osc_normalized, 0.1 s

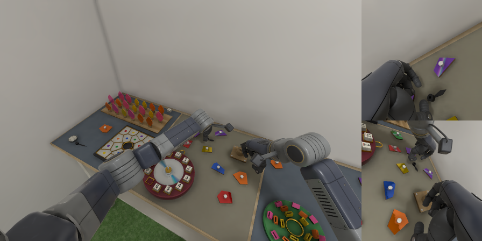R 504 -200 887, 0 0 -100, 91 42 0, 18, tips 16 24 106, 17 70 108, 6 43 74, -10 40 66, -21 39 60. L 694 -49 813, 7 -2 -100, -99 15 -7, 14, tips 17 -26 106, 18 -67 108, 6 -44 75, -10 -40 66, -22 -39 60. Base. Camera 117 -15 1412, 74 12 -66, 14 -99 -2

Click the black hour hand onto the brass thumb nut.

[0.000, 0.000, 0.000, 0.000, 0.000, 0.000, 0.61, 0.000, 0.000, 0.000, 0.000, 0.000, 0.000, 0.000, 0.000, 0.000, 0.000, 0.000, 0.000, 0.000, 0.000, 0.000, 0.001, -0.002, -0.016, 0.000, 0.000, 0.000, 0.70, 0.000, 0.000, 0.000, 0.000, 0.000, 0.000, 0.000, 0.000, 0.000, 0.000, 0.000, 0.000, 0.000, 0.000, 0.000, 0.000, 0.000, 0.000]
